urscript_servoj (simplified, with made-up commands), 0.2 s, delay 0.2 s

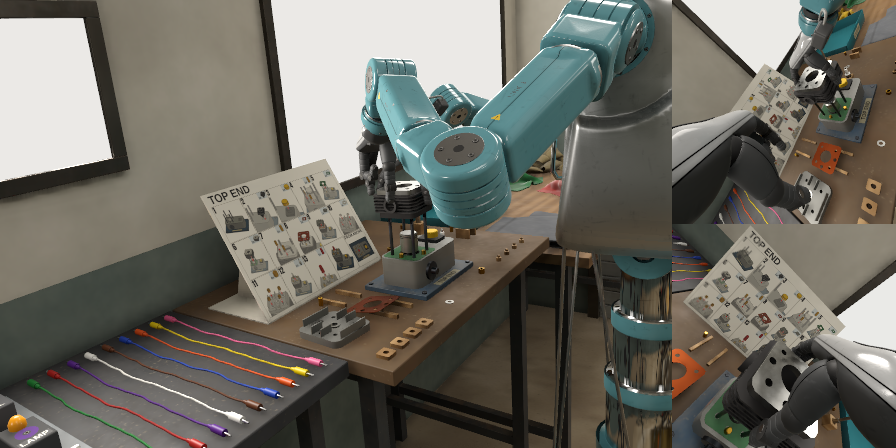R joints 56 2 -69 92 14 -96 69, 477 53 205, 4 0 -100, 100 1 4, 96, tips 16 -8 123, 22 108 122, 4 107 125. L joints 19 59 -10 132 63 -79 14, 391 270 272, 0 0 -100, -87 50 0, 40, tips 15 -9 125, 15 -84 125, 6 -43 74. Torso joints 449. Base. Camera -193 1107 498, 62 -74 -26, -78 -61 -10
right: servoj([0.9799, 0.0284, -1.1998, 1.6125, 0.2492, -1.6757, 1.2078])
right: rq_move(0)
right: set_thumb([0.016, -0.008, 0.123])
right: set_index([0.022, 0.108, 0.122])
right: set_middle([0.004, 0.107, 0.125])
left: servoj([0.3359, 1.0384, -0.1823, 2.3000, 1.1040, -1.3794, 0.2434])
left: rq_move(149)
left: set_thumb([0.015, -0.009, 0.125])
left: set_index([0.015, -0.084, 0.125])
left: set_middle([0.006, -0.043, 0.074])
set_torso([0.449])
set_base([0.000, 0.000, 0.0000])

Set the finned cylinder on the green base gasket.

right: servoj([0.9922, 0.0242, -1.1882, 1.6242, 0.2559, -1.6954, 1.2018])
right: rq_move(27)
right: set_thumb([0.017, 0.042, 0.120])
right: set_index([0.021, 0.067, 0.127])
right: set_middle([0.004, 0.077, 0.124])
left: servoj([0.3309, 1.0398, -0.1801, 2.3024, 1.1029, -1.3768, 0.2441])
left: set_thumb([0.015, -0.009, 0.124])
left: set_middle([0.006, -0.043, 0.073])
set_base([0.000, 0.000, -0.0001])
